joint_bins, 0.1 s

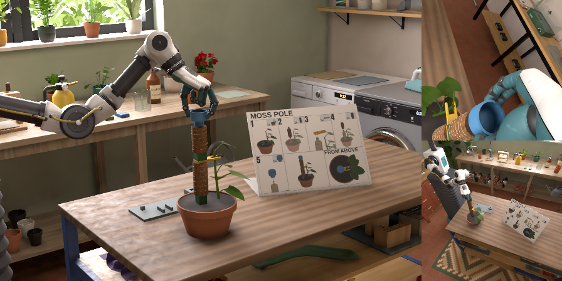R joints 62 23 68 -10 -100 30, 569 -496 1227, 0 -1 -100, 62 -79 1, 42, tips 15 17 124, 24 74 125, 6 74 125, -10 41 58, -21 40 52. Torso joints 442. Base. Camera -529 -1811 1636, 63 73 -28, 75 -66 -2

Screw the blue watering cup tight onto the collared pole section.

138 122 106 108 124 160 71 128 128 128 128 128 128 128 128 128 128 128 128 128 128 128 128 128 128 128
